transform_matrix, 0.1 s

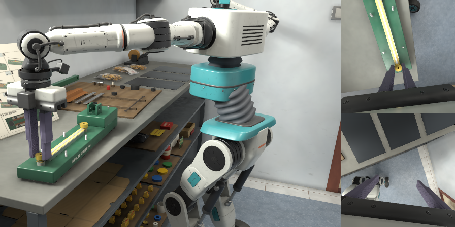R 360 -399 198, 0 0 -100, -13 -99 0, 128. L 48 821 67, 0 0 -100, -94 -35 0, 24. Base. Camera -666 1231 428, 59 -75 -30, -77 -63 5
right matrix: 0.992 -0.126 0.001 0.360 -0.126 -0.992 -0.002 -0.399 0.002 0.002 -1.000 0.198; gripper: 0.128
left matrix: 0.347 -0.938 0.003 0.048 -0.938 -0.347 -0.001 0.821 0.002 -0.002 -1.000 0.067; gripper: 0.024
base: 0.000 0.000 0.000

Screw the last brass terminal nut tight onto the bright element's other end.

right matrix: 0.992 -0.126 0.001 0.360 -0.126 -0.992 -0.002 -0.400 0.002 0.002 -1.000 0.198
left matrix: -0.090 -0.996 0.011 0.048 -0.996 0.090 0.000 0.821 -0.001 -0.011 -1.000 0.069; gripper: 0.034
